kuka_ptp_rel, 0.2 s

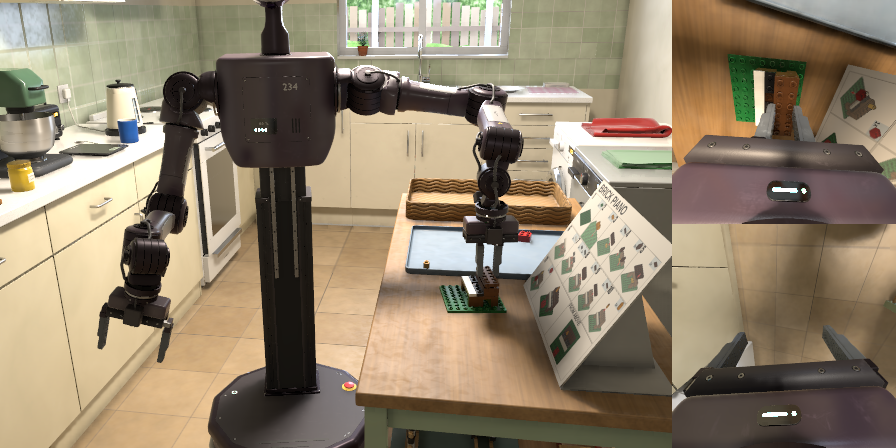R joints 17 11 -3 82 -22 -100 26, 528 -302 -16, -1 -27 -96, 8 96 -27, 110. L joints 51 79 -60 95 -83 -8 99, 413 460 74, 0 1 -100, 8 100 1, 24. Torso joints 734. Base. Camera 1653 50 623, -94 6 -33, 6 100 -2

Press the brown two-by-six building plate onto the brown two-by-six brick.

R: PTP_REL {A1 0.13, A2 0.00, A3 -0.14, A4 -0.16, A5 0.04, A6 -0.01, A7 0.07}
L: PTP_REL {A1 -0.47, A2 -0.38, A3 -0.26, A4 -0.94, A5 0.71, A6 0.08, A7 -0.68}
L: GRIP(0.0)
